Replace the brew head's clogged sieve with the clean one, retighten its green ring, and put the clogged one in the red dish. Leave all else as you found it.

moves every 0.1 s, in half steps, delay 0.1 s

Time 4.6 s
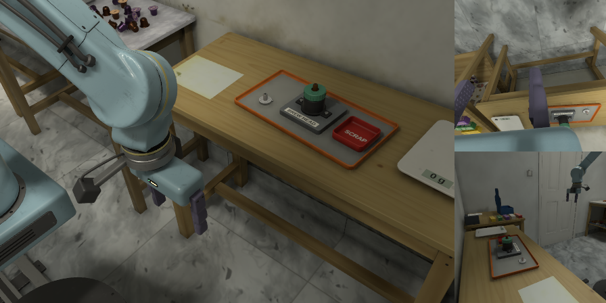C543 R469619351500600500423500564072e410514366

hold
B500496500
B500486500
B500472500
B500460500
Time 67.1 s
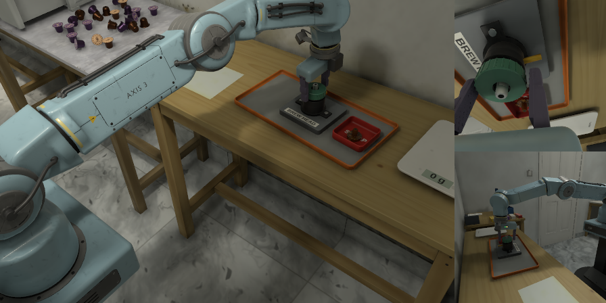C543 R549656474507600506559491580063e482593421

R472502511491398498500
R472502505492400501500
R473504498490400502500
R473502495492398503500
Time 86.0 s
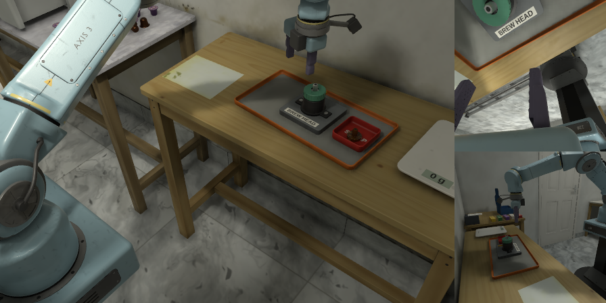C543 R536630450499600500544500410071e460562427

hold
hold
hold
hold
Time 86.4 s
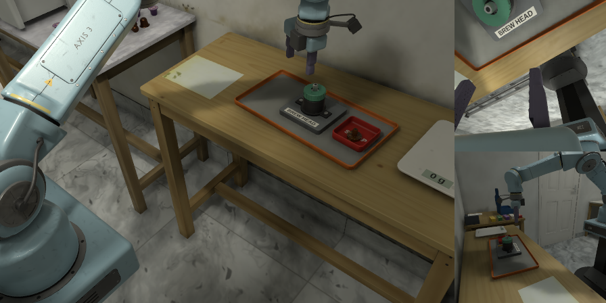C543 R536630450499600500544500410071e460562427

hold
hold
hold
hold
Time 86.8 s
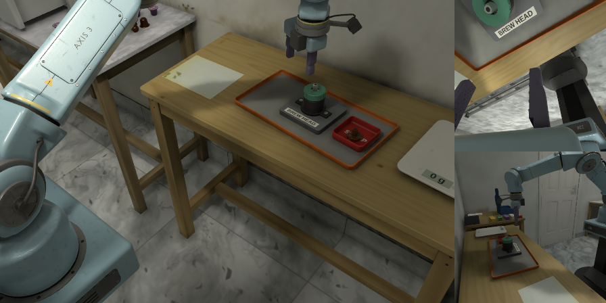C543 R536630450499600500544500410071e460562427

done
